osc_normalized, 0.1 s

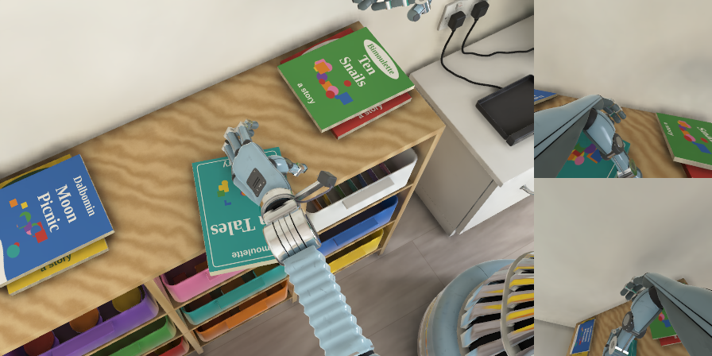R 553 -190 1083, 56 80 -20, 69 -59 -42, 108, tips 16 23 126, 25 155 127, 7 155 127, -11 156 122, -28 156 103. L 687 -51 814, -29 -67 -69, -90 43 -3, 107, tips 16 -26 127, 25 -150 128, 6 -150 127, -11 -151 122, -30 -149 108. Camera 537 438 1685, 15 -43 -89, -96 -28 -2

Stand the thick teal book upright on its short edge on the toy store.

[0.000, -0.001, 0.000, 0.000, 0.000, 0.000, -1.00, 0.000, 0.000, 0.000, 0.000, 0.000, 0.000, 0.000, 0.000, 0.000, 0.000, 0.000, 0.000, 0.000, 0.000, 0.000, -0.037, 0.101, 0.026, -0.014, -0.109, 0.036, -0.62, 0.000, -0.024, -0.012, 0.000, 0.012, 0.000, 0.000, 0.011, 0.000, 0.000, 0.013, 0.000, 0.000, 0.000, 0.000]
